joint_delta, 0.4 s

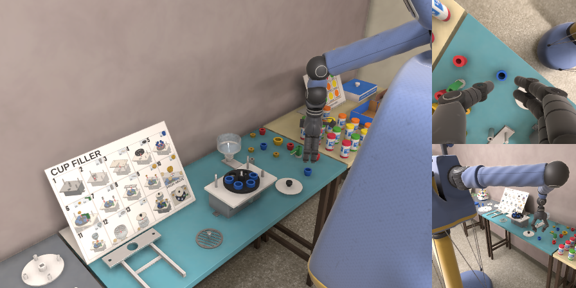R joints 104 70 -126 117 -68 -5 10, 576 -487 105, -2 1 -100, -57 82 2, 39, tips 0 -32 177, 15 30 178, -15 30 178. Torso joints 793. Base. Camera -128 696 961, 62 -59 -52, -69 -72 -1

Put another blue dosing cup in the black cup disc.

R416503549478519464558500t500501500i500500500m500500500 T507 B500500500
